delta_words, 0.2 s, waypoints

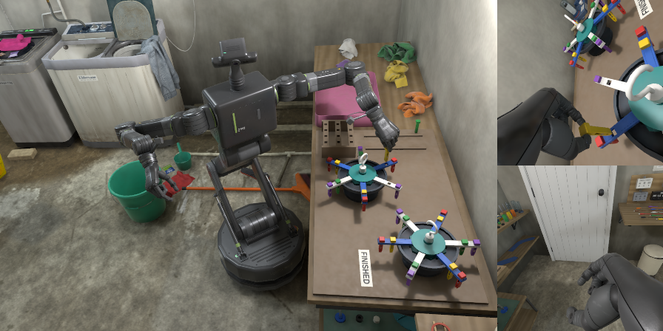R -416 1082 1101, 63 76 -18, -27 -1 -96, 23, tips 14 20 124, 15 74 125, 7 43 74, -10 41 66, -21 40 60. L 447 1141 1327, 28 95 12, -38 0 93, 7, tips 15 -31 124, 16 -60 126, 7 -45 63, -10 -43 56, -22 -42 51. Base. Camera 1352, -8 66 75, 99 12 0

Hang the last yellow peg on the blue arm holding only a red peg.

R right 0 tipaway 0 open 1t500500500i500500500m500500500r500500500l500500500 L down 5 away 1 tipaway 0 close 7t502489497i501510496m500501501r500500500l500500500 B500500500
